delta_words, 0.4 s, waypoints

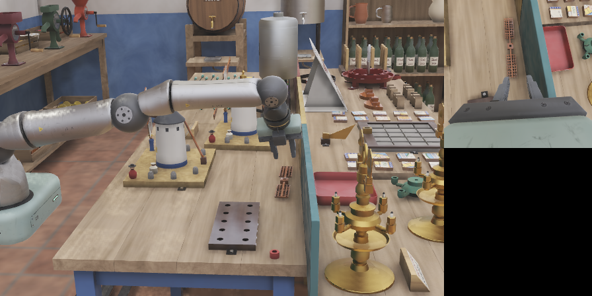R 154 502 1506, 19 86 47, 98 -12 -17, 36. Base. Camera 647, -1 31 95, 100 3 0

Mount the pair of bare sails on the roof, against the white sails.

R away 1 tipaway 0 B500570501
